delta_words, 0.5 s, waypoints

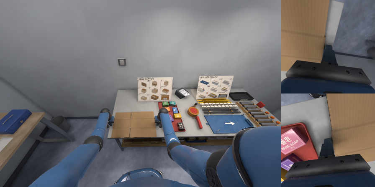R 172 905 442, -10 99 0, -99 -10 -1, 0. L -301 906 439, 0 100 0, -100 0 -1, 0. Base. Camera 933, 0 72 70, 100 0 0

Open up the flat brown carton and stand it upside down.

R left 14 down 12 tipaway 0 open 1 L right 4 down 16 tipaway 0 B500500500
